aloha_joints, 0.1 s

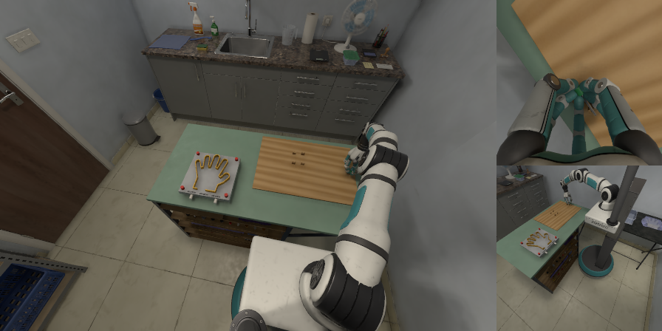R joints 20 77 42 -6 76 -23, 674 -246 866, -28 0 -96, 95 10 -28, 15, tips 0 -16 145, 12 -2 146, 8 12 144, -10 12 144, -12 -3 146. Torso joints 763. Base. Head 12 54. Camera 16 199 1700, 57 12 -81, 20 -98 0
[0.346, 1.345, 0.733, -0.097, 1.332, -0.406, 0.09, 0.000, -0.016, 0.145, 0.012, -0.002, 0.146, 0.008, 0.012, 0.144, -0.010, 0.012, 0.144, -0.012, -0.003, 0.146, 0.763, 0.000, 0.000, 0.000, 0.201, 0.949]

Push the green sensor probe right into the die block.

[0.346, 1.345, 0.732, -0.096, 1.334, -0.407, 0.00, 0.000, -0.008, 0.140, -0.002, -0.003, 0.138, 0.003, 0.005, 0.139, -0.004, 0.008, 0.140, 0.004, -0.001, 0.136, 0.763, 0.000, 0.000, 0.000, 0.202, 0.949]
